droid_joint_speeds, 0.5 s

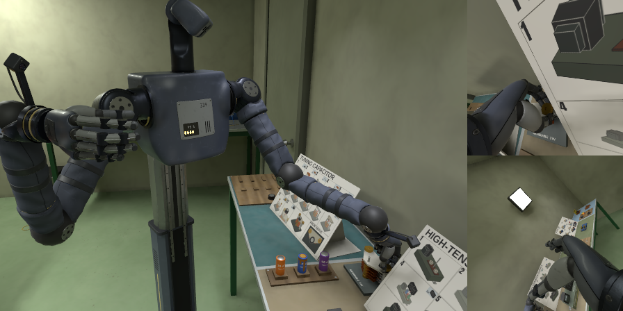R joints 13 36 44 129 91 -77 74, 425 -317 601, 32 95 -4, 95 -32 -2, 96, tips 15 -12 123, 21 106 124, 4 106 125, -13 107 122, -28 104 102. L joints 34 9 -8 56 -25 -91 92, 594 369 83, 0 0 -100, 0 -100 0, 21, tips 15 -29 123, 23 -65 125, 6 -66 124, -10 -40 62, -21 -40 56. Torso joints 929. Base. Camera 939 -495 711, -75 58 -32, 62 79 0

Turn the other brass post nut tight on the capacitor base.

[0.00, 0.00, -0.01, -0.01, 0.00, 0.00, -0.01, 0.00, 0.000, 0.000, 0.000, 0.000, 0.000, 0.000, 0.000, 0.000, 0.000, 0.000, 0.000, 0.000, 0.000, 0.000, 0.000, -0.45, 0.60, -0.24, 0.66, 1.06, 0.95, -1.63, 0.94, 0.000, -0.003, 0.000, 0.000, 0.000, 0.000, 0.000, 0.003, 0.001, 0.000, -0.002, -0.007, -0.002, 0.000, -0.006, 0.001, 0.000, 0.000, 0.000]
